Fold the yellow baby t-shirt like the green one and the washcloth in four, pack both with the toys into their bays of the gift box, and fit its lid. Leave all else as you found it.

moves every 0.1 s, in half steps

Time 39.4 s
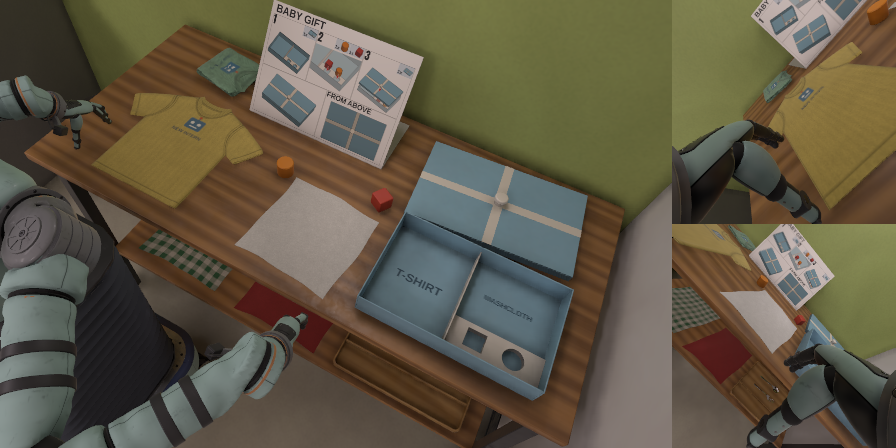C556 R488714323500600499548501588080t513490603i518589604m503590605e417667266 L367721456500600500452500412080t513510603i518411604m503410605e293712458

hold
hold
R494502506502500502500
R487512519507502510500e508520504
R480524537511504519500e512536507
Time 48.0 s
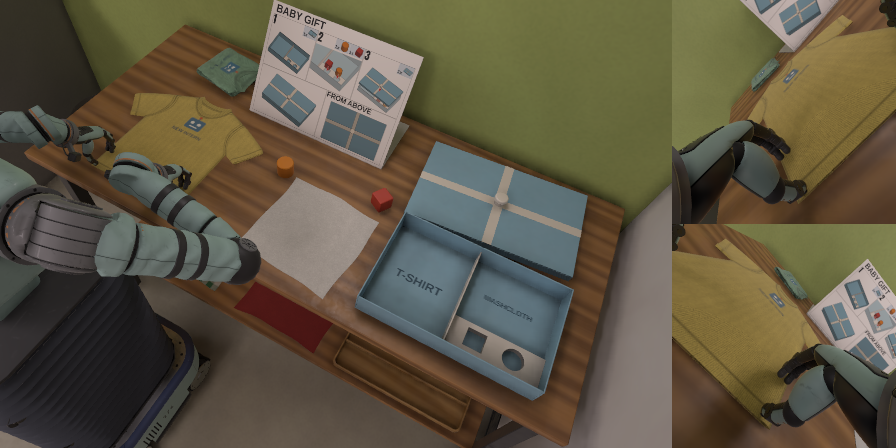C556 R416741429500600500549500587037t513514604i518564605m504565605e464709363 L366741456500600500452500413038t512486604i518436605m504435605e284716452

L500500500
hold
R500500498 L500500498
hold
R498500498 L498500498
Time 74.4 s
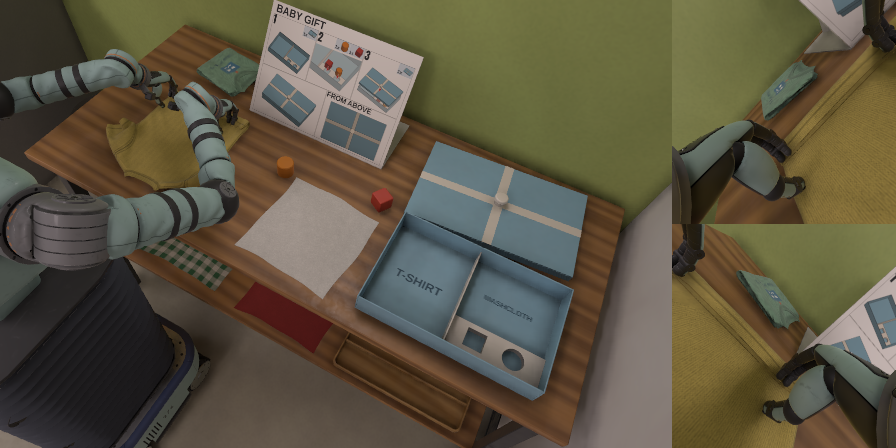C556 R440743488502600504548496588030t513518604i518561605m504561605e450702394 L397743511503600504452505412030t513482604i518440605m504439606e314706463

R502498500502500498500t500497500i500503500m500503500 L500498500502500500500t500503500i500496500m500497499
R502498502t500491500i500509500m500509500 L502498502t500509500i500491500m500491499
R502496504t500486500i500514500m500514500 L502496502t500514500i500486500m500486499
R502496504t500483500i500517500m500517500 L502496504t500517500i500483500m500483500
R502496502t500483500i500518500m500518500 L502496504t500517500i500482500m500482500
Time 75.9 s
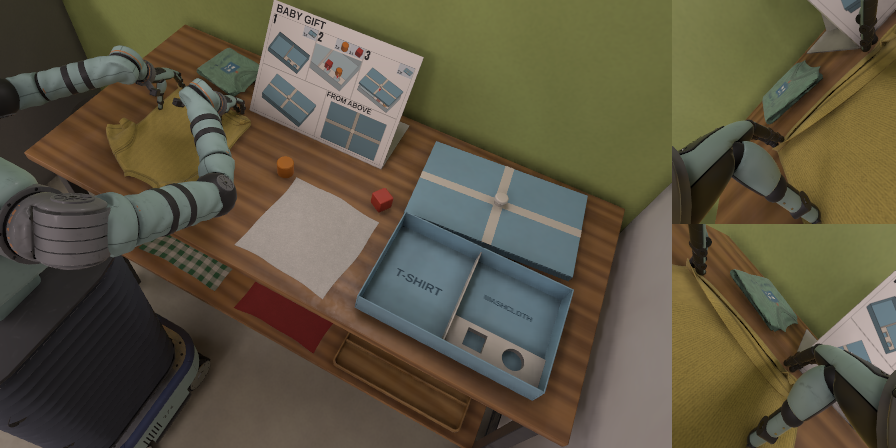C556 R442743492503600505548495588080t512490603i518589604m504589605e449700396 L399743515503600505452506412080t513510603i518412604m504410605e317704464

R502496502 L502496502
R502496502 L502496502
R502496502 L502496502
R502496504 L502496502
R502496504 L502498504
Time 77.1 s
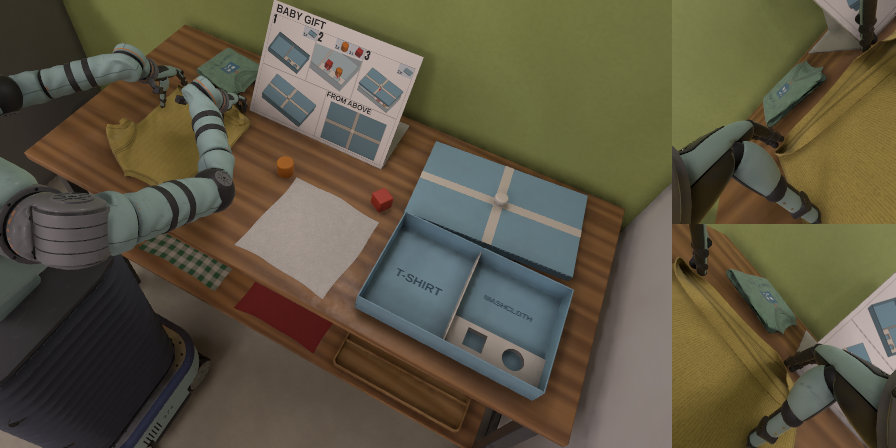C556 R443743494503600505548494588080t512490603i518589604m504589605e448699398 L400743517503600505452506412080t513511603i518411604m504410605e319702465

hold
R500492498t500507501i500497501m500497500 L500492498t500498501i500505501m500503500
R500488498t500513501i500492501m500492500 L500488498t500492501i500511501m500509500
R498484498t500515501i500488501m500488500 L500484500t500489501i500514501m500513500
R498480496t500513500i500489500m500488500 L498480500t500488501i500512500m500513500
R500478496t500512500i500490499m500488500 L500478498i500511500m500512500
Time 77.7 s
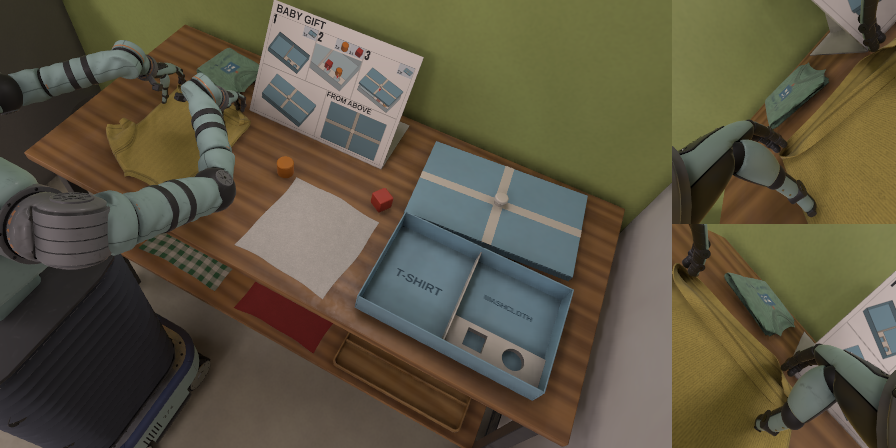C556 R443740494503600505548494588064t513503605i518578606m504580605e449698398 L400741518503600505452506412069t512503604i518423605m504420605e319702465

R502480496t500512500i500490500m500488500 L500478498t500494499i500511500m500512500
R500484494t500508500i500488500m500488500 L500484496t500497498i500506500m500512500
R500490492t500506500i500498500m500499500 L500490496t500493499i500505500m500505500
R503494488t501516497i500492499m500497499 L500494492t500489500i500504500m500504500
R505496482t500499500i500499500m500499500 L501496488t500493500i500506499
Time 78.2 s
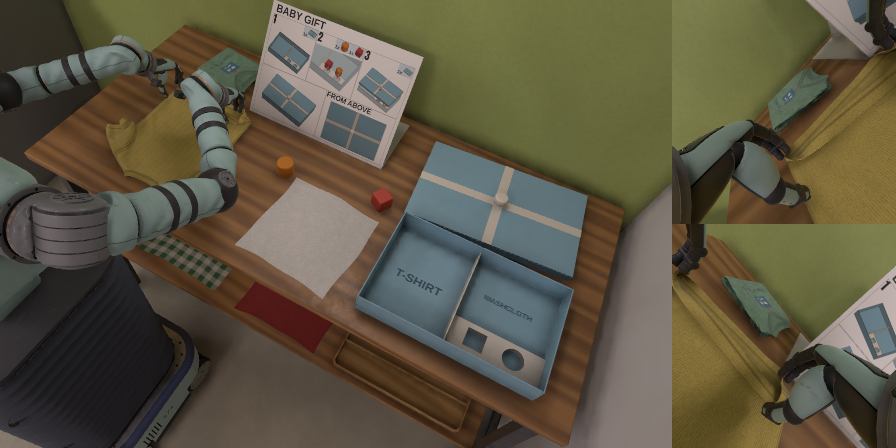C556 R444737492503600505548494588035t513518604i518566605m504567605e450698397 L401737517503600505452506412042t513490604i518436605m504435605e319701466

R505496478t501509498i500490499m500493499 L501498484t501481497i500515497m500508498
R503496476t500493501i500500501m500497500 L501496484t500498500i500499500m500501500
R503498478i500501500 L501496484t500493499i500502500m500502500
R503500480i500503500 L501498486t500505501i500493501m500497501
R501502484e509498490 L499502488
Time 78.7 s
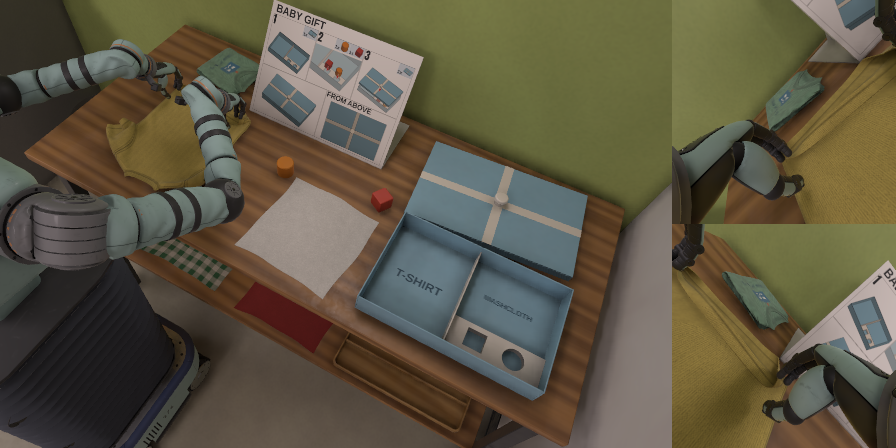C556 R445737487503600505548494588033t513517604i518562605m504563605e453700392 L401737513503600505452506412027t513480604i518441605m504439605e319703465

R499506486 L499506488
R499508486 L499510490t500502500
R499512488 L499512490
R498514492 L499512490
R498512492 L498512492
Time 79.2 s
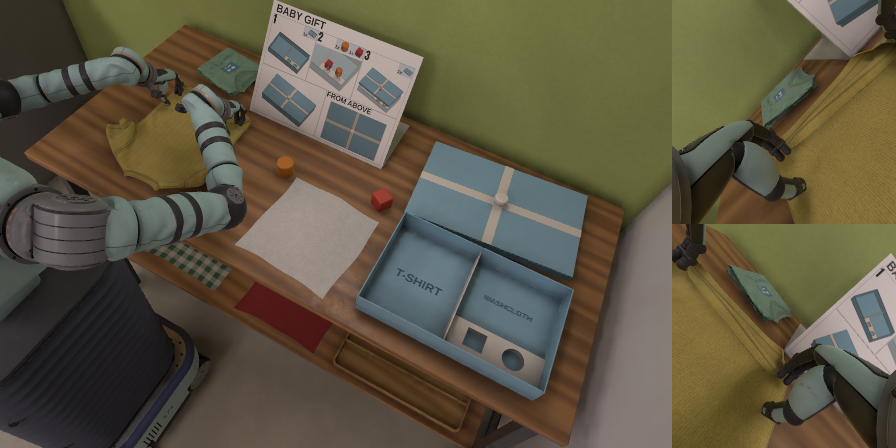C556 R445741484503600505548494588034t513516604i518562605m504563605e455702389 L401741511503600505452506412033t513484604i518438605m504437605e318704463

R498510494 L498510494
R498506496 L498506496
hold
hold
hold
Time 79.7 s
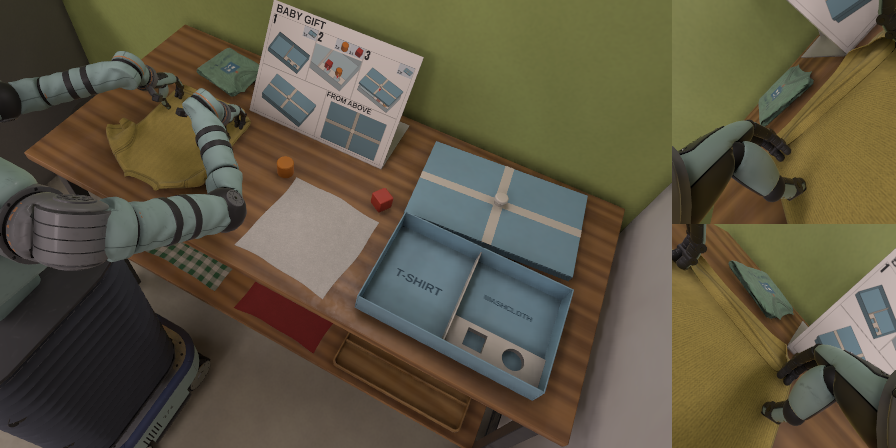C556 R445743483503600505548494588034t513516604i518562605m504563605e454703389 L401743510503600505452506412033t513484604i518438605m504437605e318705463

R500496500t500494500i500506500m500506500 L500498500498502502500t500506500i500494500m500494500
R502496502t500489500i500511500m500511500 L502498502t500512500i500488500m500488500
R502496502t500484500i500516500m500516500 L502498502t500516500i500483500m500484500
R502498502t500482500i500518500m500517500 L502496502t500518500i500482500m500482500
R502498504t500483498i500516499m500517500 L502496504t500517499i500484499m500483500
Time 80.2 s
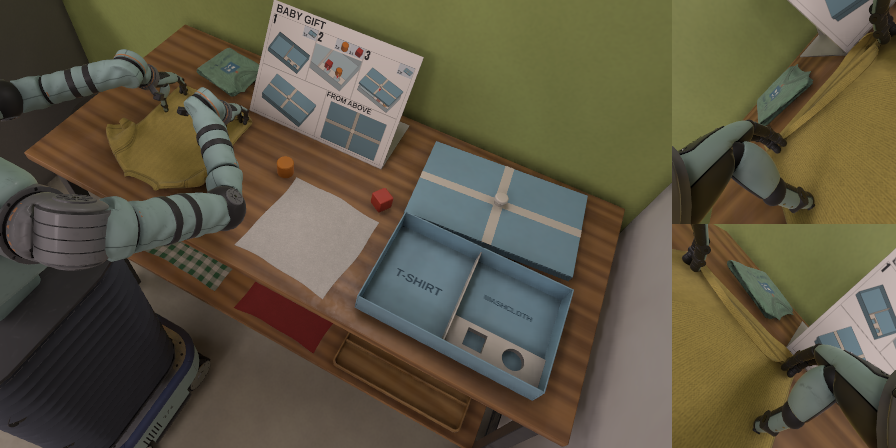C556 R446743485503600505548495588071t513498605i518582606m504581605e454702389 L402743511502600504451504413071t513502605i518418605m504419605e319704463

R502496504t500489498 L500496504
R502496502i500505499 L500496502
R502496502 L502496502
R502496502 L502496504
R502496502t500499500 L502496504
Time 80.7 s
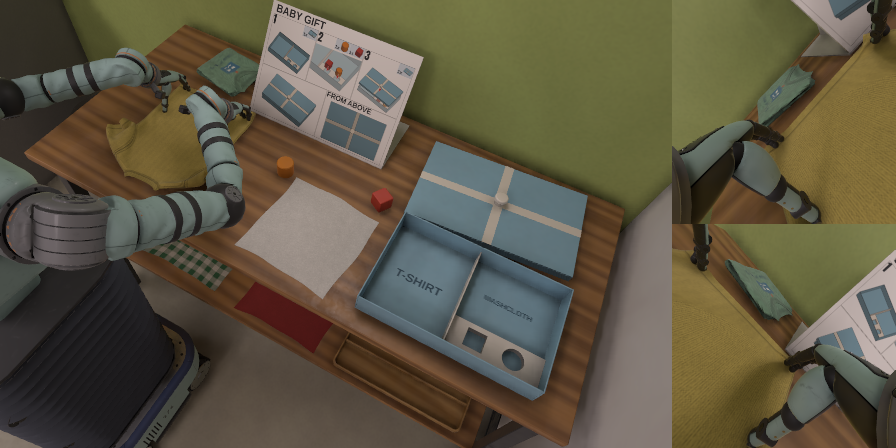C556 R447743486503600505548495588080t513490603i518590604m504589605e454701390 L402743513502600504451504413080t513510603i518411604m504410605e320704463

R500496504 L502496502
R500496504 L500496502
R502496502 L500496504
R502496502 L502496504
R502496502 L502496502
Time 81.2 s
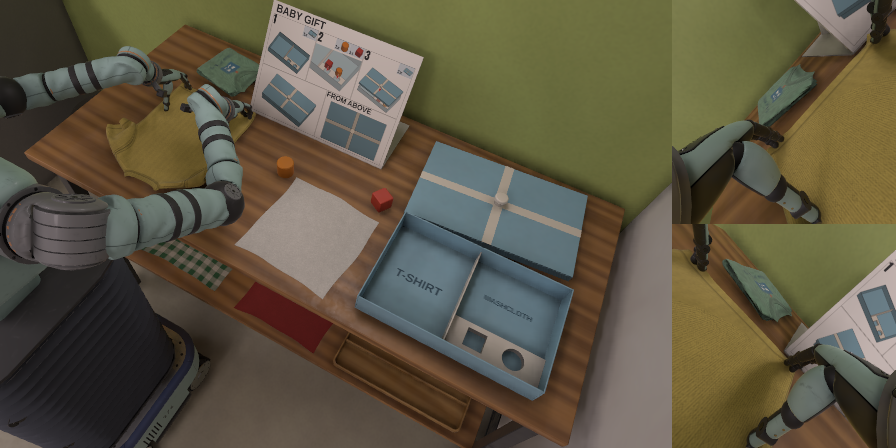C556 R448743487503600505548495588080t513489603i518590604m504589605e453701392 L403743514502600504451504413080t513510603i518411604m504410605e321703464

R502496502 L502496502
R500498504 L502496502
R500498504 L502496502
R502496502 L500498504
R502496502 L500498504
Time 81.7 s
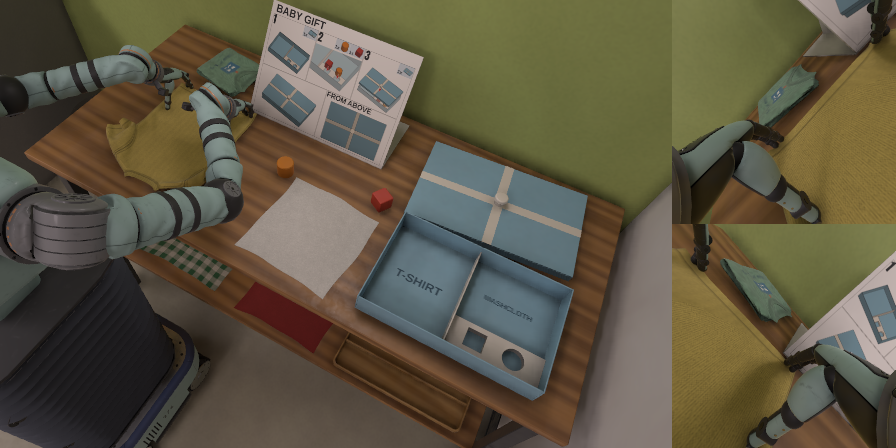C556 R448743489503600505548495588080t513489603i518590604m504589605e453700393 L404743516502600504451504413080t513510603i518411604m504410605e323702464

R502496502 L502496502
R502496502 L502496502
R502492502 L502492502
R500488502 L502488502
R500484502 L500484500
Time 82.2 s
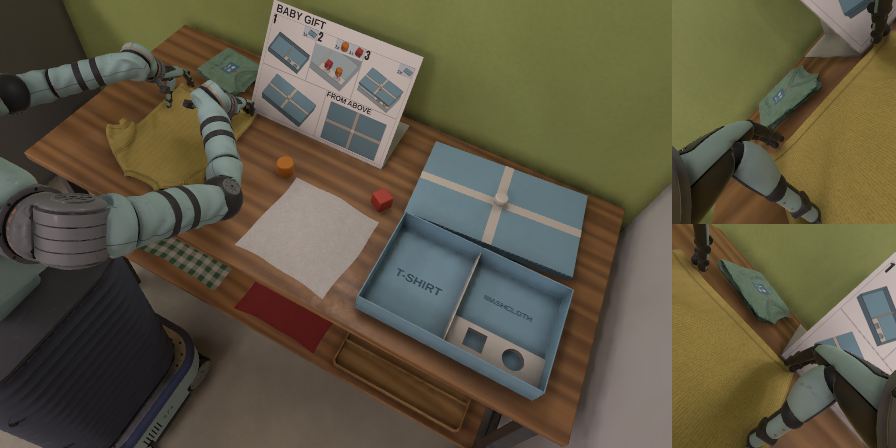C556 R449742490503600505548495588080t513489603i518590604m504589605e453699394 L405742517502600504451504413080t513510603i518411604m504410605e324701464

R500480500 L500480500
R500474498 L498474500
R500472498 L498472498
R498476498 L498476498
R498480498 L498480498e502488508
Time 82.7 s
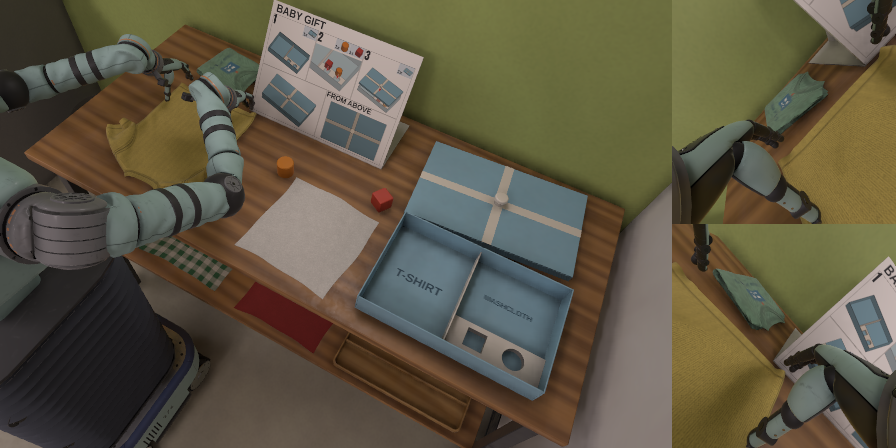C556 R449736490503600505548494588080t513489603i518590604m504589605e453698394 L405736517502600504451505413080t513510603i518411604m504410605e324699465

R498486498 L498486498
hold
hold
hold
R490494497498498500500t500511501i500494501m500494500 Lt500495501i500509501m500506500
R480490495498496500500t500516501i500489501m500488500 L500496500500502500500t500490501i500515501m500511500
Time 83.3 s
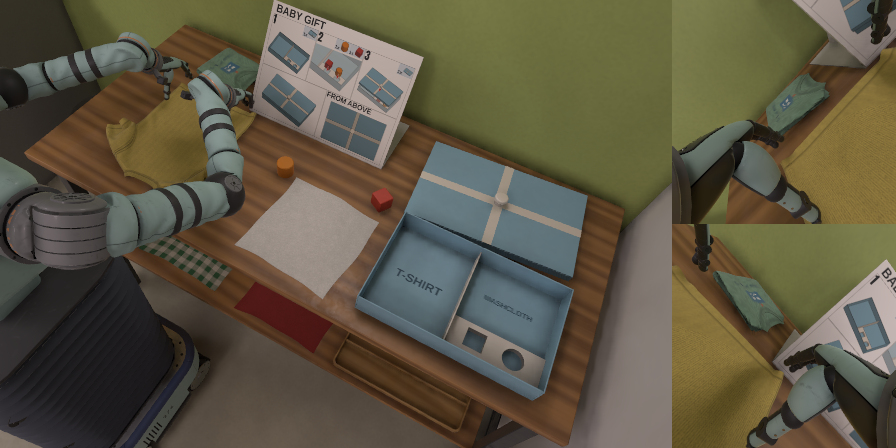C556 R448735490503600504547495588080t513491603i518588605m504588605e454697395 L405735517502600504451504413080t513509604i518413605m504411605e323698466

R470488494500494502500t500516501i500488501m500488500 L498494502498506500500t500487501i500514501m500512500
R462486492500492502500t500513500i500488500m500488500 L498494502498508500500t500487500i500512500m500512500
R452484491498488500500t500513500i500488500m500488500 L498494502498510500500t500489500i500512500m500512500
R445484489496486500500t500513500i500489500m500488500 L498494504498512500500t500488500i500511500m500512500
R439484489496484502500t500512500i500488500m500488500e491496510 L498494506500514500500t500488500i500512500m500512500
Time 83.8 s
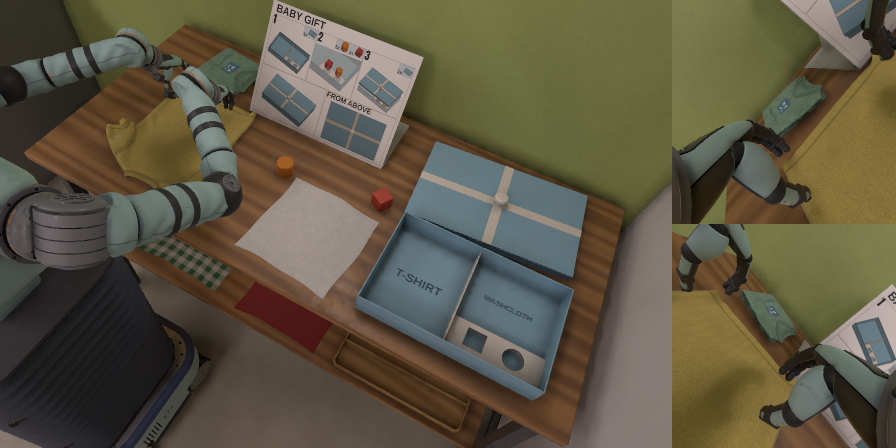C556 R437732488502600503539497592042t513514604i518569605m504569605e452698395 L405735518502600502444503417046t513491605i518435606m504430605e323697467

R434486490498482502500i500488500m500488500e491496512 L496494506500514500500t500489500i500505500m500512500
R432488490498482502500t500502500i500495500m500495500 L496494504498514502500t500490500i500506500m500510500
R432490490498482502500t500502500i500495500m500495500 L498496504498516502500t500497500i500504500m500505500
R434490490498482502500t501506499i500495499 L500494504500516500500t500496500m500503500
R432492490498482502500t500501500i500498500 L498494506500516500500t500497499i500503499
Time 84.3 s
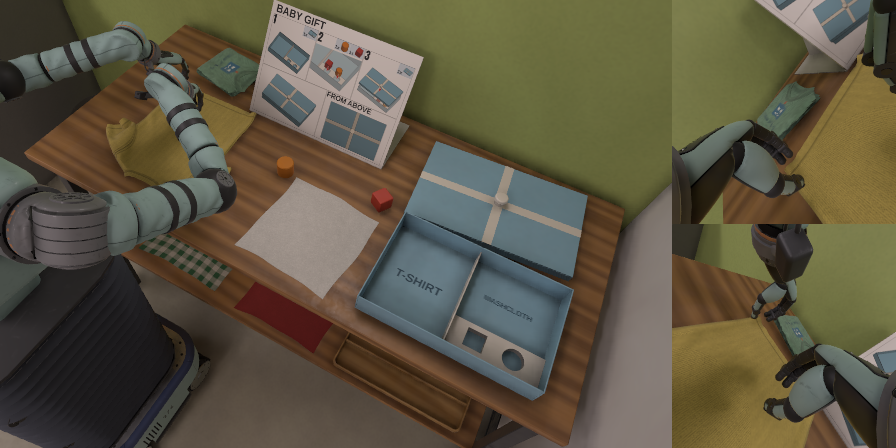C556 R419729486500600501523499597023t513522604i518557605m504558605e449699398 L404734520501600501433501426024t513480605i518444606m504443605e322695469

R432494492498482500500t500505499i500495499m500498499 L498496504498518500500t501490498i500507498m500504499
R434496492498480500500t499499500i500501500m500499500 L498496504498518500500t500498500i500501500m500501500
R434496492498480502500 L498496504500516500500t500494498i500504499m500502499
R434496494500482502500t500498501 L496498504500516502500t499503501i500496501m500499500
R436498494500480500500 L498498504500518500500
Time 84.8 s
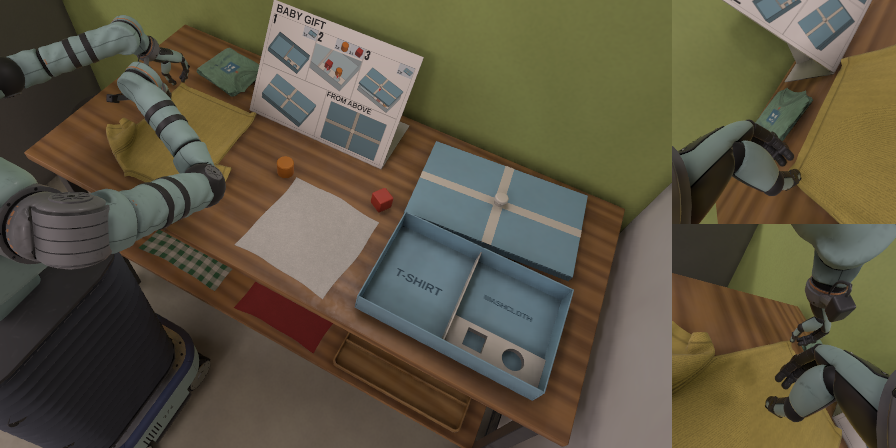C556 R400729484500600500505500600021t513523604i518556605m504556605e442699402 L404734522500600500421500438013t513473603i518448604m504446605e322693470

R434500494500480500500 L498498504500518500500
R434504494500480500500 L498502504500518500500
R436510494500478502500 L498504504500518500500
R436514494500478502500 L498508504500520500500
R436516496500478500500 L498510504502520500500
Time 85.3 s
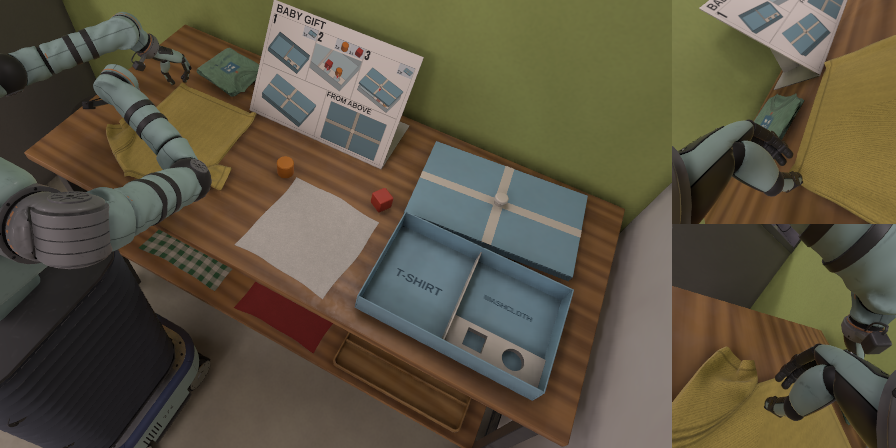C556 R382732483500600499484501599021t513522605i518557605m504556605e434700405 L403736524500600499411500454019t512476605i518444605m504445605e324691470

R440518497502480500500 L498510502502518500500
R446520497502480502500 L498510502500518500500
R454518497500482502500 L498510502500516500500
R462514498500486500500 L500508500500512500500
R472508496500490500500 L500504498500508500500
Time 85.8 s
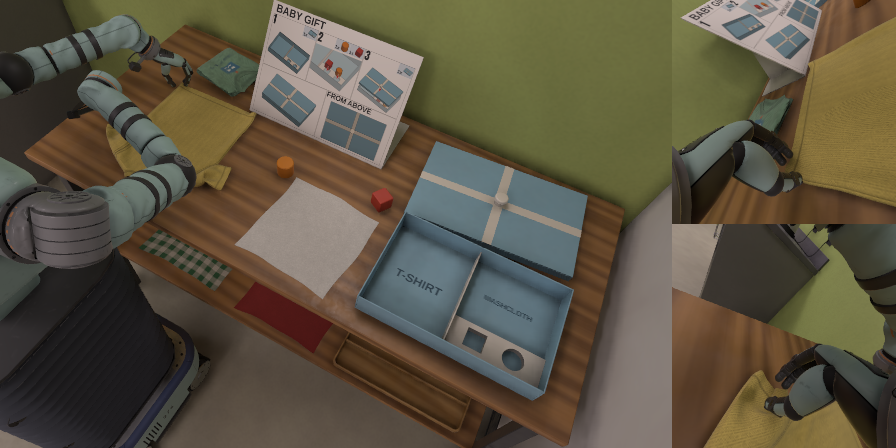C556 R368738483500600499467501594021t513522605i518557605m504556605e426701408 L403740526500600500405500469019t512476605i518444605m504445605e329690469

R480506497500492500500 L498500498502506500500
R490502497 L498498496502504500500
L498496496500502500500
L500496496
hold
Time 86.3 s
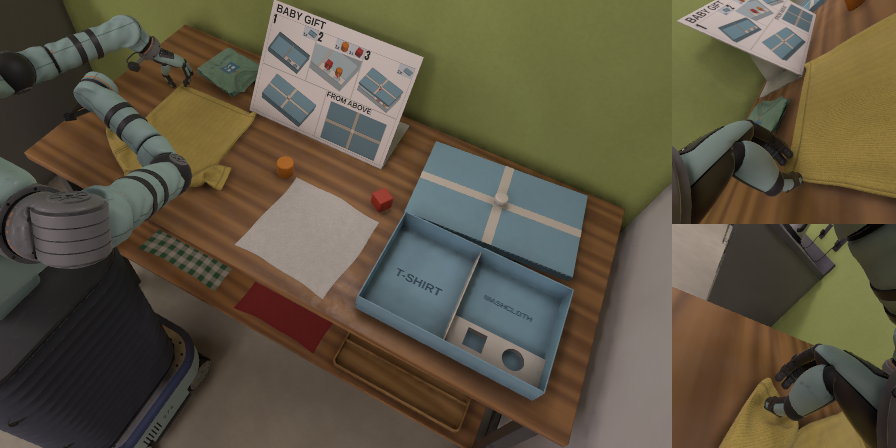C556 R365739483500600499464501593021t513522605i518557605m504556605e424701408 L403741526501600500404500472019t512476605i518444605m504445605e330689469

hold
hold
hold
L498496494
L498494494
hold
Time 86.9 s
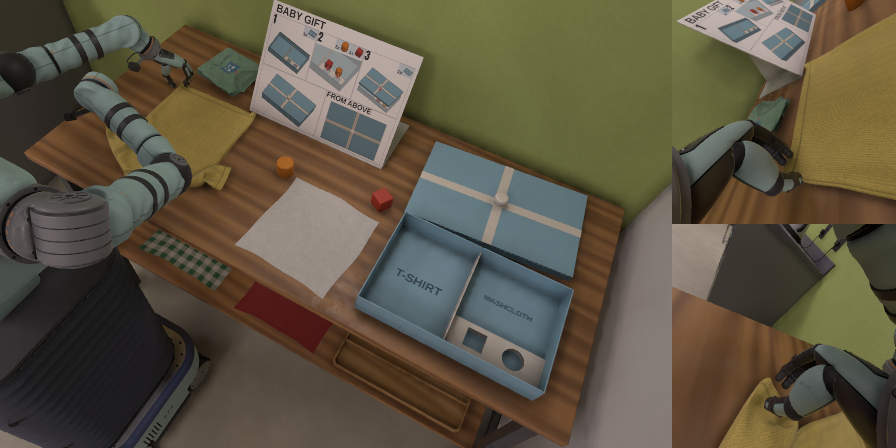C556 R365739483500600499464501593021t513522605i518557605m504556605e424701408 L403741526500600500404500472019t512476605i518444605m504445605e329689469

hold
L498496496
hold
R500498496
R500502496 L498498496
R502506496502500500500 L498502496
R500508494 L500504494
R500508494 L500504494
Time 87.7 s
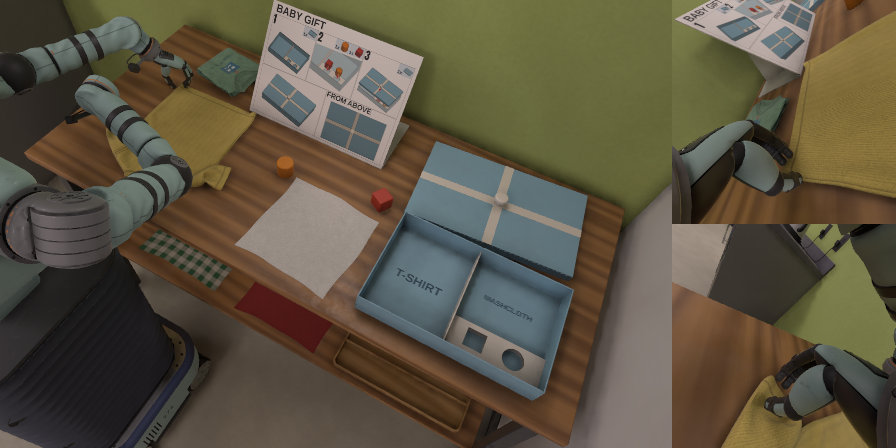C556 R365740483500600500464500593021t513522605i518557605m504556605e425702408 L403742526500600500404500472019t512476605i518444605m504445605e330690469

R500508494 L498504496
R500508494 L498502496500500502500
R500506496 L498500496
R500504496502500502500 L498500496
R500500496
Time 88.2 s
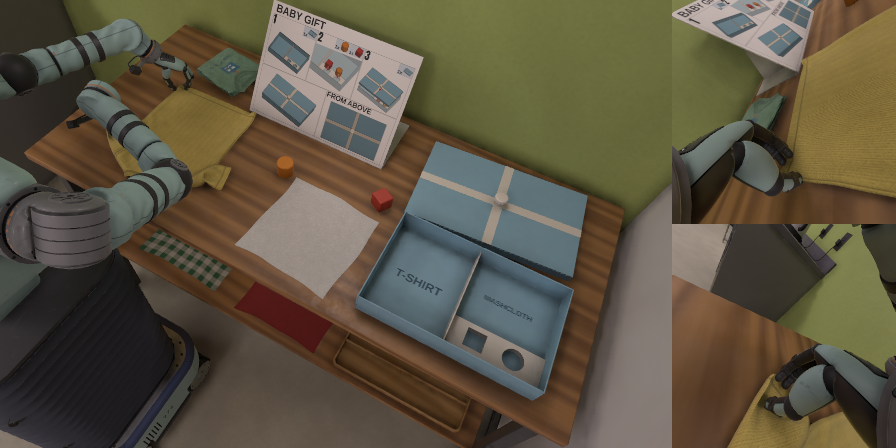C556 R365744482499600500464499593021t513522605i518557605m504556605e425704406 L403744526500600500404500472019t512476605i518444605m504445605e331690468

hold
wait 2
R500498498
R500500498 L498500496
R500502498
R500502498m500501500
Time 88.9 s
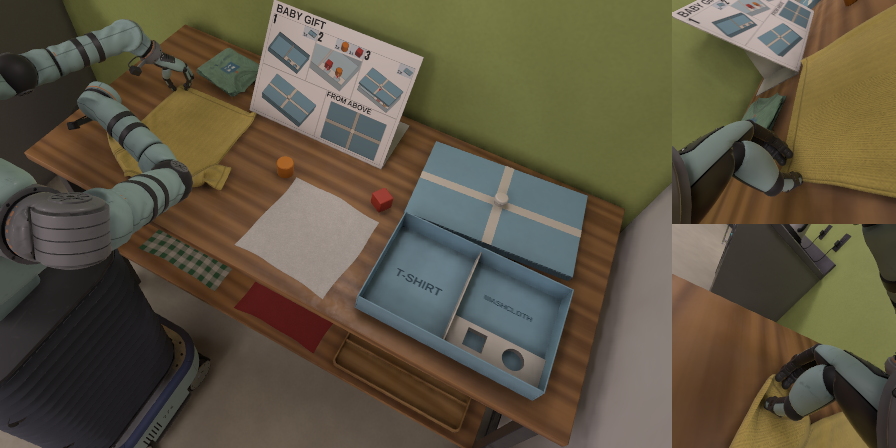C556 R365744482499600501464499593021t513522605i518557605m504556605e425704406 L403744525500600500404500472019t512476605i518444605m504445605e331690468

L498500496
R500502498 Lm499500501
Rm499501500 Li500501500
Rt500499500 L498502496
Ri500500501 Lm500499501
Rm500500501 L498500498
hold
Rt500499500
Li500499500m500498501
hold
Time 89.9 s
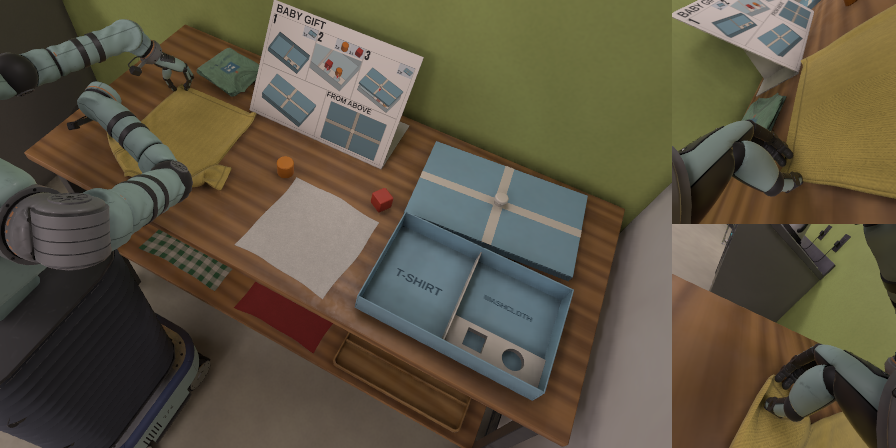C556 R365744482499600501464499593021t513522604i518556606m503556605e425704406 L403744526500600500404500472019t512477605i518445605m503445605e331689468

Rt500502500i500495500m500497500 Lt500497500i500503500m500502500
Rt500505500i500493500m500495500 Lt500494500i500504500m500505500
Ri500493499m500495500 L498502496i500505500
Rt500505500i500492499m500495500 Lt500495500i500505500m500505500
Rt500505500i500493500m500495500 Lt500495500i500505500m500505500
Rt500505500i500495500m500495500 Lt500495500i500505500
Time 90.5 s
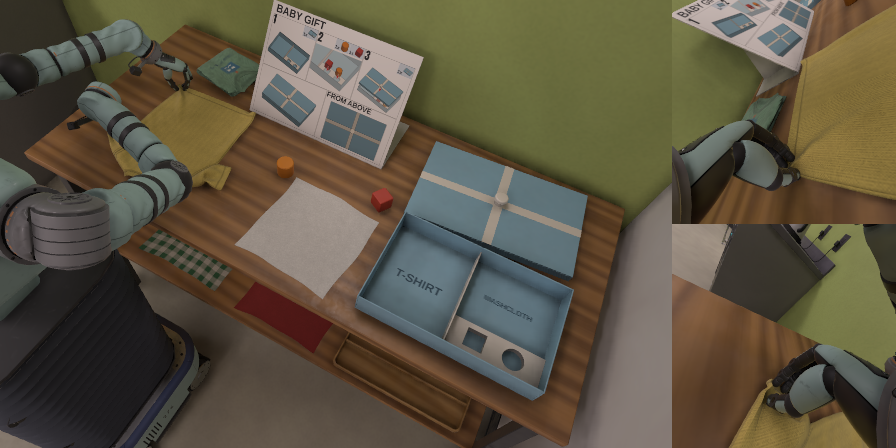C556 R365744482499600501464499593010t512526605i518548605m503550605e425704406 L403744526500600500404500472008t513471605i518450605m503451605e331690468

Rt500505500i500494499m500495500 Lt500495500i500505500m500505500
Rt500506500i500493498m500495500 Lt500494500i500505500m500505500
Rt500506500m500495500 Lt500493499i500506499m500505500
Rt500504500m500494500 Lt500491499i500507499m500506500
Rt500502499i500495499m500494500 Lt500496498i500507498m500501499
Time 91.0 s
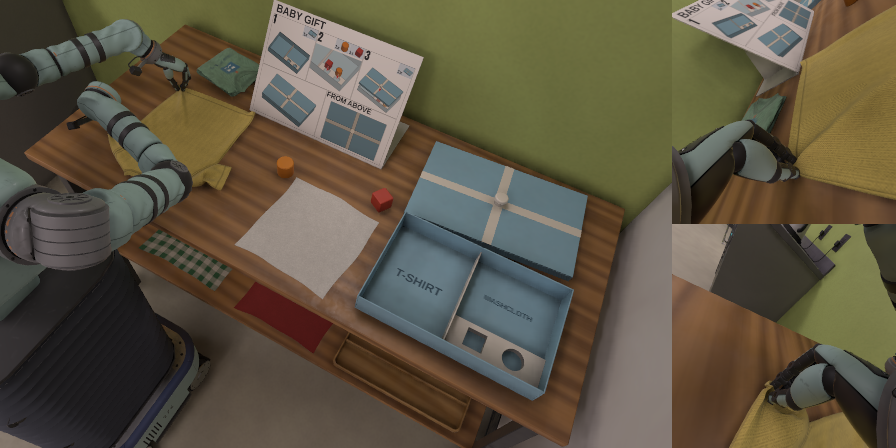C556 R365744482499600501464499593001t512530606i518543606m503544606e425704406 L403744525500600500404500472000t513468606i518455606m503456606e331689468

Rt501511496i499495498m501496498 Lt501482494i499510496m501505497
R502502498t503525490i498487494m501493495 Lt503467486i497519491m501510495
Rt505537482i497480489m501490493 Lt505458478i496525486m501514493
R500502498t505539479i498477487m501488493
Lt505459478
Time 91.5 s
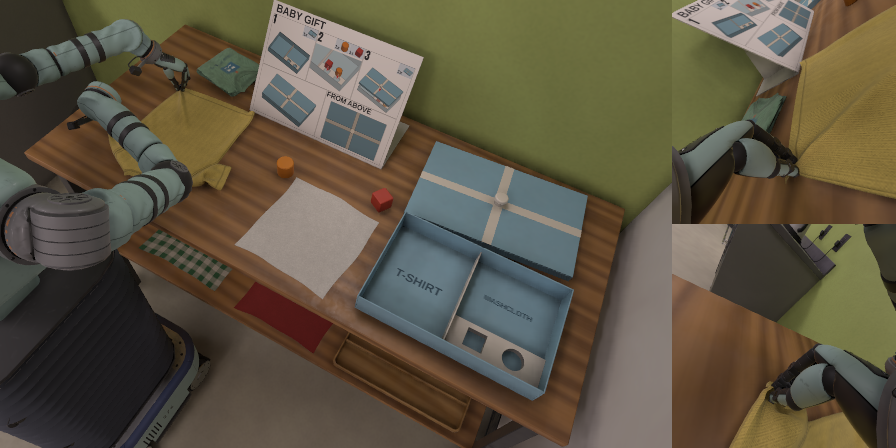C556 R365744482499600501464499593000t512532605i517543605m504541605e425704406 L403744525500600500404500472000t513466606i519455606m504457606e331689468

R500502498m500489493 L498502496
hold
hold
R502500498 L498500496
R504496496 L500498496
R506490494 L500496496
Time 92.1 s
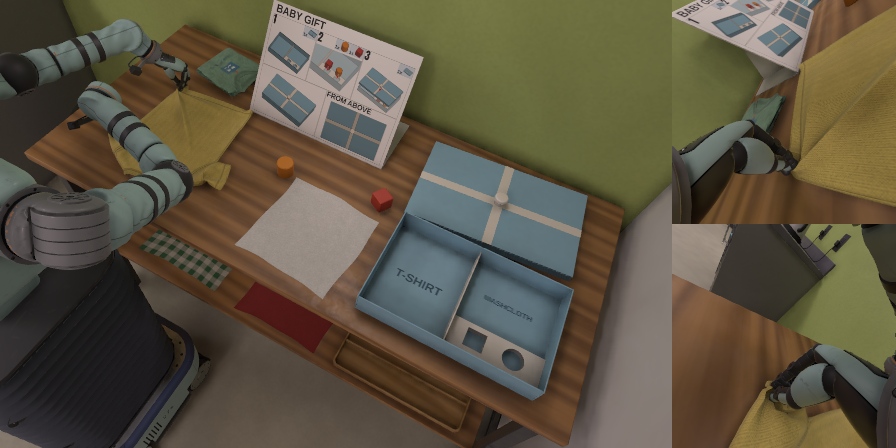C556 R365743482499600501464499593000t512533605i518543606m503540604e425704406 L403744526499600500404499472000t511454603i518461604m504458605e331689468

R508486492 L500494496t507469481
R510482493 L502490494i496520488
R513478491500500498500 L502486492t506473483
R513476489 L502486492t506474483
R515474489498500500500 L504486492
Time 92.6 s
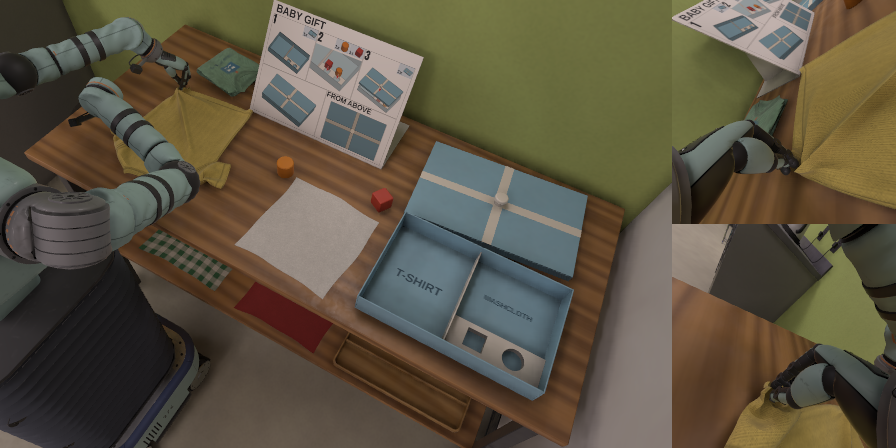C556 R369738480500600501464500593000t512533605i518543606m503540604e429703406 L404742525500600500404499472000t511453602i519461604m504458605e331689468

R519474487 L506486492
R521474487 L506486492
R521474485 L509484490
R521472485 L509484490
R523474485 L509486490500500498500
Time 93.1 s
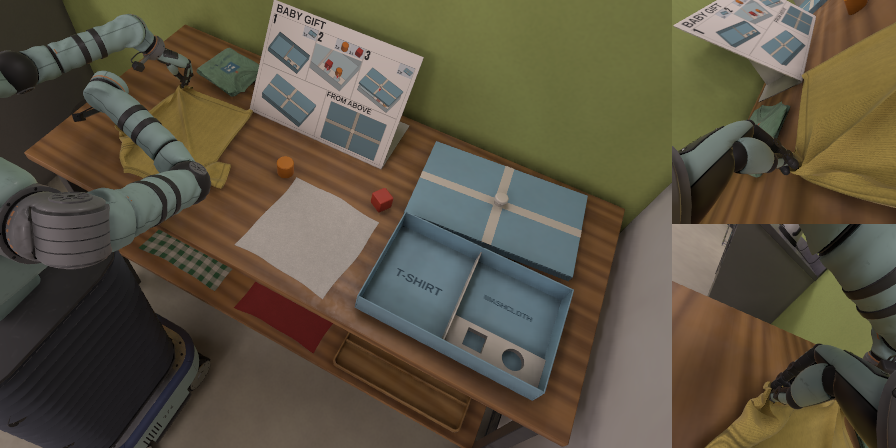C556 R374731477500600500464500593000t512533605i518543606m503540604e435702404 L406739524500600500404500472000t512451601i518462604m504458605e331689468

R523474485 L509486490
R523474483 L509486490t506477485i497519489
R523474483 L511484489
R523474483 L513484487
R525474483 L515486489
